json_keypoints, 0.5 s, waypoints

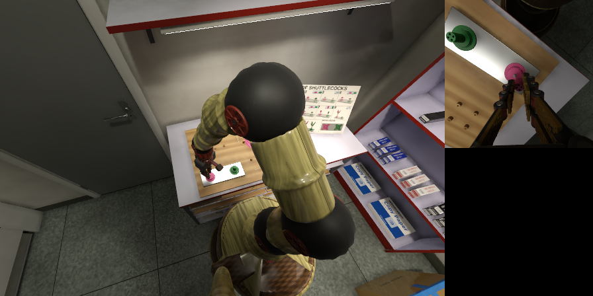R 388 116 95, 0 1 -100, -56 83 1, 16. Camera 39 168 902, 49 -19 -85, -35 -94 0
{"arm": {"points": [388.1, 114.6, 214.6, 398.5, 101.0, 94.5, 378.4, 130.4, 94.7]}}

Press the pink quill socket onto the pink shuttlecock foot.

{"arm": {"points": [387.1, 104.5, 208.6, 395.7, 93.1, 88.6, 379.8, 115.8, 88.5]}}
